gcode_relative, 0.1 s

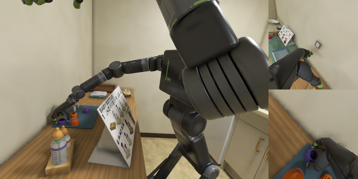R 658 -316 841, 0 0 -100, 100 -2 0, 47, tips 15 15 125, 24 77 126, 6 77 126, -10 40 66, -22 39 60. L 546 189 1405, 54 -61 -58, -69 -71 12, 96, tips 15 12 123, 21 -106 124, 4 -106 125, -13 -107 122, -28 -104 102. Base. Camera 474 530 1300, -33 -91 -26, -94 32 9

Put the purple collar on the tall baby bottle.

T1 G91 G1 X-0.9 Y5.5 Z11.0 A0.0 B0.0 C1.4 S30.1
T1 M100 (thumb) 0.1 5.4 -1.1
T1 M100 (index) -0.1 -3.4 -0.1
T1 M100 (middle) 0.0 -3.0 -0.7
